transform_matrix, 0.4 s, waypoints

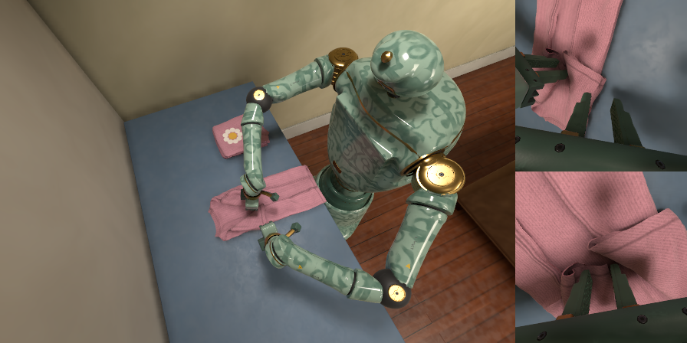R 533 -11 22, 6 0 -100, 43 90 2, 27. L 532 133 79, 0 -49 -87, -1 87 -49, 28. Base. Camera 625 317 971, -16 -43 -89, -92 39 -2
right matrix: -0.903 0.426 0.060 0.533 0.426 0.905 -0.002 -0.011 -0.055 0.024 -0.998 0.022; gripper: 0.027
left matrix: -1.000 -0.007 -0.005 0.532 -0.004 0.872 -0.489 0.133 0.008 -0.489 -0.872 0.079; gripper: 0.028
base: 0.000 0.000 0.000

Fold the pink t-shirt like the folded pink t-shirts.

right matrix: -0.903 0.426 0.060 0.533 0.427 0.904 -0.002 -0.010 -0.055 0.024 -0.998 0.022; gripper: 0.012
